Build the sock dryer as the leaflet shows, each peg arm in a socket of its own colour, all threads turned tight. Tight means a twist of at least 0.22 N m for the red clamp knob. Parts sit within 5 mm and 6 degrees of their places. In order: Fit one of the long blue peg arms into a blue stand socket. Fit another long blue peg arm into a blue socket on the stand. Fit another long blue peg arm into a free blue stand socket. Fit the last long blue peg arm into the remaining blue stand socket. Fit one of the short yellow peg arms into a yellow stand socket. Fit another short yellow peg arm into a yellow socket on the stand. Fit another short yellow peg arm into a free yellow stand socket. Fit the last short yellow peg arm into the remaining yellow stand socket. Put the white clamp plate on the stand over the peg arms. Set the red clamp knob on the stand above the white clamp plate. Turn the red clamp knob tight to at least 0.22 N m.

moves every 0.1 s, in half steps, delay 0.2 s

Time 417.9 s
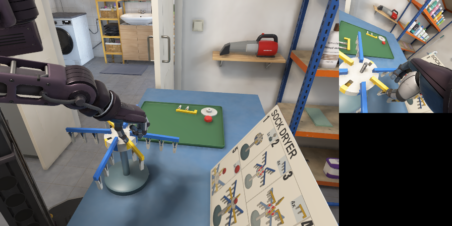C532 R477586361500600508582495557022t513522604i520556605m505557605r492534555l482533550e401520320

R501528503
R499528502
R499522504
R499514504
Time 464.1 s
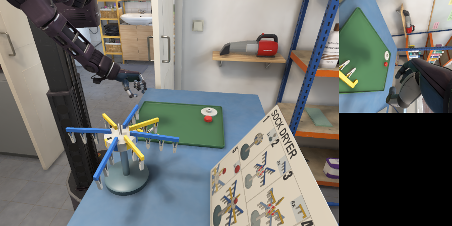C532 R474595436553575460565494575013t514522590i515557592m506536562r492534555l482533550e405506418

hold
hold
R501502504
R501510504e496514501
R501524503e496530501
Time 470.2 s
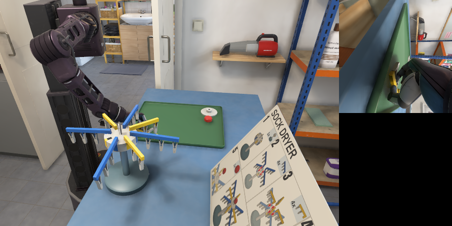C532 R474639436557573463558496581003t514526591i516546592m506536556r492534551l482533545e413546418

R502478501e502476501
R501458503t501506497m500501499r500501498l500501499e498460499
R499444504t501503498i501495497e492450500
R499444504498500499500e494448500
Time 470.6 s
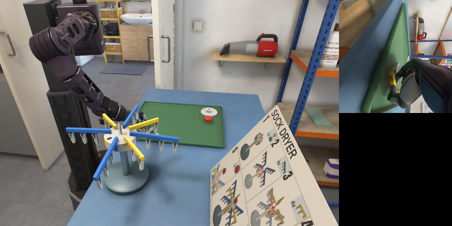C532 R475636435557573463558496581003t514526591i516546592m506536554r492534549l482533544e413544418

R499448502m500500501r499501500l500501500e498450499
R501458503e508456500
R502474501l500500501e513470500
R501490503
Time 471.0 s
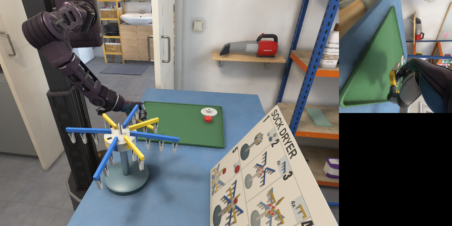C532 R474625436557573462558497581004t515526591i516546592m506537553r492535548l482535543e411534418

hold
hold
hold
hold
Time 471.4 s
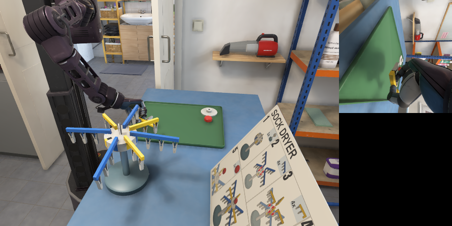C532 R474623436557573462558497581004t515526591i516546592m506537554r491535548l482534544e413530418

R499484497496498499500
R492464491490496497500
R483434482480494496500
R475408473473490493500t500503498m500500501
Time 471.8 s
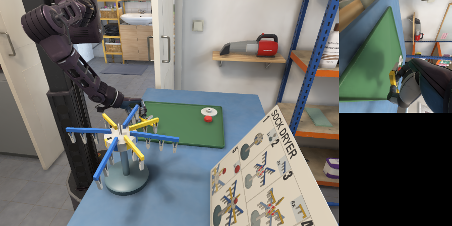C532 R474621435558572461557498582004t515526591i516546592m506537554r491535548l482534544e412529418

R470388463464486493500t500504498i501494496m500501500
R465380458458482493500t500505498i502493496r500501499l500501499
R463380451452480493500t500506497i502492495m500501499
R461382446445478493500m500500499
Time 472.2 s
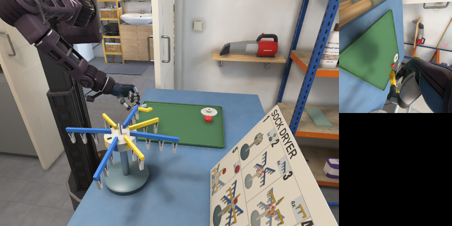C532 R469602428564561453551512585004t515526591i516546592m506538554r491535548l482534544e397518420

R453392435437474495500t501507496i500491494
R446404424429468499500
R441432414422462501500
R437460407418458506500e486474523
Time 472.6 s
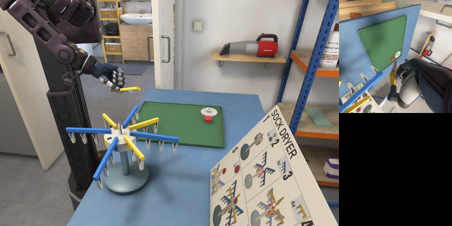C532 R460578415575537445538544581003t514526590i518546592m506538553r491536547l481535543e383498430

R433488399415456509500
R431506399416454513500
R435516406421456517500e502530480
R443520415429460518500e512530476
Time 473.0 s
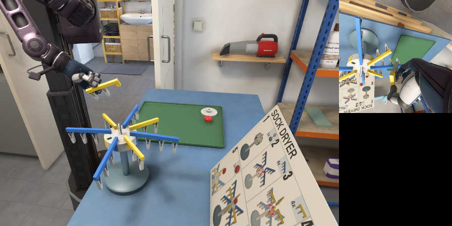C532 R448571396589511456515584552003t514526590i517546592m506538553r491536547l481535543e380490436

R459516439447470515500e517524478
R475512461465480512500e514520483
R489506482481490507500e507512492
Rt501504498i500494496
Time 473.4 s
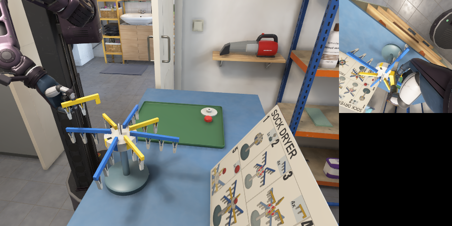C532 R437574381597506477497599512003t514526590i517546592m506538553r491536547l481535543e382496432

Rt501502499i500496498
Ri500495497
Rm500500501r500500501l501499501
hold
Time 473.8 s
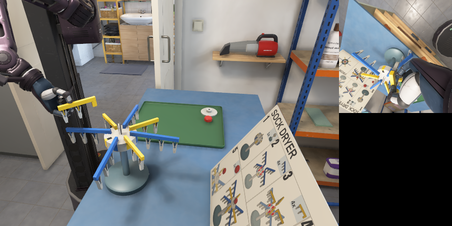C532 R436574380598507480495600507004t515526591i516546592m506538553r491536547l481535543e382497431

hold
R509502492497500501500
R519506479495500503500
R535516456491498508500
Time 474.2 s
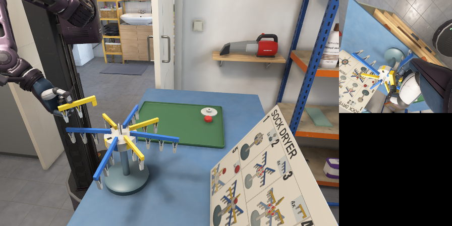C532 R436575380598507480495600507004t515526591i516546592m506538554r491536548l482534544e382497431

R546524441487498508500
R548532440487498508500
R540538452490498505500t500503498i501494497
R526544470t500504498r500500499
